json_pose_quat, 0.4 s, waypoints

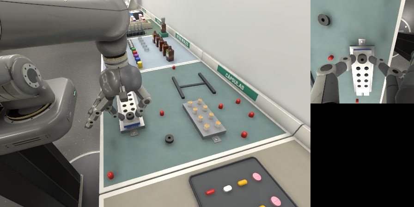R 360 -97 63, 0 0 -100, -100 9 0, 34, tips 0 -29 176, 30 124 157, 0 28 178, -30 123 159. Base. Camera 361 -472 407, 18 74 -65, 96 -28 -6
{"arm": {"position": [0.360, -0.097, 0.063], "rotation": [0.002, -0.675, 0.738, 0.000], "gripper": 0.034, "thumb": [0.000, -0.029, 0.176], "index": [0.030, 0.124, 0.157], "middle": [0.000, 0.028, 0.178], "ring": [-0.030, 0.123, 0.159]}, "base": [0.000, 0.000, 0.000]}

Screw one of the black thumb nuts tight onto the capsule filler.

{"arm": {"rotation": [0.002, -0.665, 0.747, 0.000], "gripper": 0.028, "thumb": [0.000, -0.025, 0.176], "index": [0.030, 0.124, 0.158], "middle": [0.000, 0.023, 0.178], "ring": [-0.030, 0.125, 0.157]}}
